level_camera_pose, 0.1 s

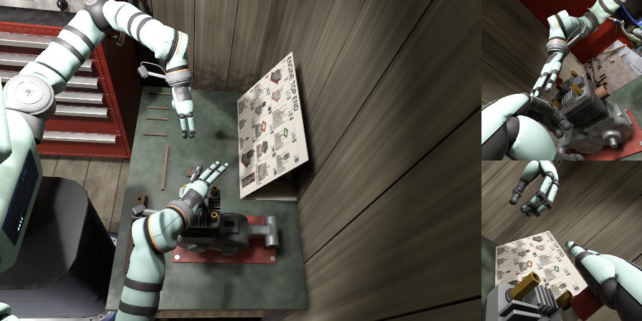R 9 751 356, 28 88 38, 52 -47 72, 25, tips 47 87 63, 23 120 82, 3 128 86. L -50 714 517, 8 98 -19, -39 21 90, 31, tips 13 -18 105, 20 -61 105, 5 -61 105. Base. Camera 1797, 11 85 52, 99 -13 0
R502688339528588538552453572025t500500500i500500500m500500500 L488679379508598481461521590031t500500500i500500500m500500500 B500500500

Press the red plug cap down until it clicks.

R502690339528588538552453572025m500500501
